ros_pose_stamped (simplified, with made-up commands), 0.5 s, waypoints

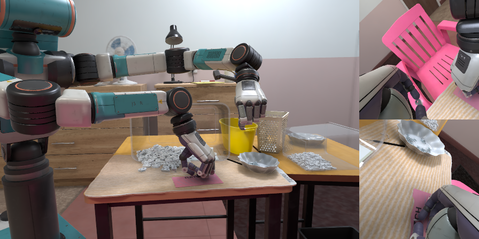R 579 256 2, -25 -14 -96, 83 49 -29, 0, tips 18 38 104, 19 58 104, 7 36 85, -9 31 77, -18 32 69. L 678 345 137, 0 0 -100, -57 82 0, 0, tips 18 -34 104, 19 -61 105, 7 -33 77, -8 -30 69, -17 -31 61. Camera 1015 -254 285, -68 71 -17, 73 69 -2
right_pose: {position: {x: 0.5793, y: 0.2562, z: 0.0024}, orientation: {x: -0.492, y: -0.858, z: 0.124, w: 0.076}}
right_gripper: {position: 0.0000}
right_thumb: {thumb_x: 0.0176, thumb_y: 0.0379, thumb_z: 0.1040}
right_index: {index_x: 0.0189, index_y: 0.0584, index_z: 0.1038}
right_middle: {middle_x: 0.0066, middle_y: 0.0358, middle_z: 0.0855}
right_ring: {ring_x: -0.0086, ring_y: 0.0312, ring_z: 0.0770}
right_little: {little_x: -0.0185, little_y: 0.0315, little_z: 0.0691}
left_pose: {position: {x: 0.6784, y: 0.3449, z: 0.1368}, orientation: {x: 0.301, y: -0.954, z: -0.002, w: 0.002}}
left_gripper: {position: 0.0000}
left_thumb: {thumb_x: 0.0179, thumb_y: -0.0342, thumb_z: 0.1040}
left_index: {index_x: 0.0188, index_y: -0.0613, index_z: 0.1045}
left_middle: {middle_x: 0.0067, middle_y: -0.0335, middle_z: 0.0766}
left_ring: {ring_x: -0.0081, ring_y: -0.0297, ring_z: 0.0689}
left_little: {little_x: -0.0171, little_y: -0.0309, little_z: 0.0614}

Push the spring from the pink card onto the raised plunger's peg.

right_pose: {position: {x: 0.5792, y: 0.2567, z: 0.0020}, orientation: {x: -0.495, y: -0.856, z: 0.125, w: 0.076}}
right_gripper: {position: 0.0002}
right_thumb: {thumb_x: 0.0175, thumb_y: 0.0378, thumb_z: 0.1042}
right_index: {index_x: 0.0185, index_y: 0.0590, index_z: 0.1045}
right_middle: {middle_x: 0.0065, middle_y: 0.0359, middle_z: 0.0850}
right_ring: {ring_x: -0.0087, ring_y: 0.0312, ring_z: 0.0768}
right_little: {little_x: -0.0181, little_y: 0.0317, little_z: 0.0695}
left_pose: {position: {x: 0.6784, y: 0.3451, z: 0.1368}, orientation: {x: 0.301, y: -0.954, z: -0.002, w: 0.002}}
left_gripper: {position: 0.0007}
left_thumb: {thumb_x: 0.0176, thumb_y: -0.0369, thumb_z: 0.1021}
left_index: {index_x: 0.0187, index_y: -0.0581, index_z: 0.1028}
left_middle: {middle_x: 0.0066, middle_y: -0.0334, middle_z: 0.0765}
left_ring: {ring_x: -0.0079, ring_y: -0.0299, ring_z: 0.0674}
left_little: {little_x: -0.0161, little_y: -0.0310, little_z: 0.0619}
